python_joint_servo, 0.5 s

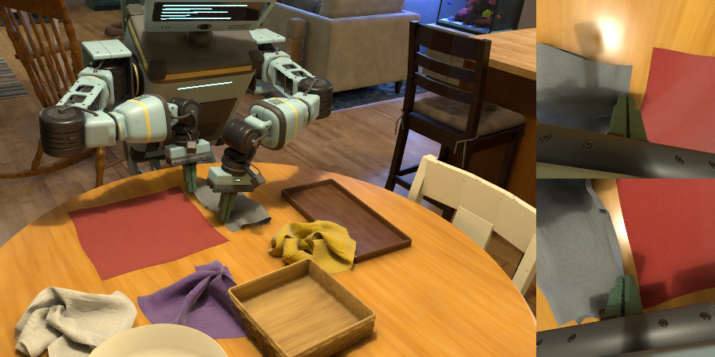R joints 121 38 -94 141 74 -91 104, 361 -125 21, 18 0 -98, -1 -100 0, 2. L joints 123 0 -93 73 93 -75 73, 530 -110 22, 0 -21 -98, -1 -98 21, 1. Torso joints 290. Base. Camera 1532 -611 717, -75 47 -47, 51 86 5
right.servo_j([2.113, 0.655, -1.632, 2.454, 1.290, -1.587, 1.809])
right.gripper.move(0.002)
left.servo_j([2.144, -0.006, -1.624, 1.279, 1.622, -1.307, 1.270])
left.gripper.move(0.001)
torso.move(0.290)
base.move(0.000, 0.000, 0.000)

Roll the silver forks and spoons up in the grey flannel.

right.servo_j([2.113, 0.669, -1.632, 2.460, 1.289, -1.586, 1.802])
right.gripper.move(0.012)
left.servo_j([2.143, -0.017, -1.622, 1.267, 1.621, -1.308, 1.268])
left.gripper.move(0.012)
